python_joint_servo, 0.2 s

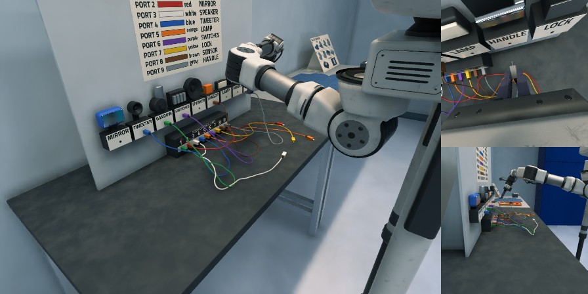R joints 6 103 92 75 -76 -87 -81, 779 -424 172, 46 0 -89, -1 -100 0, 12. Torso joints 645. Base. Camera 159 556 497, 56 -68 -47, -78 -62 -4
arm.servo_j([0.110, 1.799, 1.614, 1.306, -1.326, -1.512, -1.413])
arm.gripper.move(0.012)
torso.move(0.645)
base.move(0.000, 0.000, 0.000)

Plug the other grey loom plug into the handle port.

arm.servo_j([0.113, 1.784, 1.620, 1.274, -1.311, -1.494, -1.390])
arm.gripper.move(0.000)
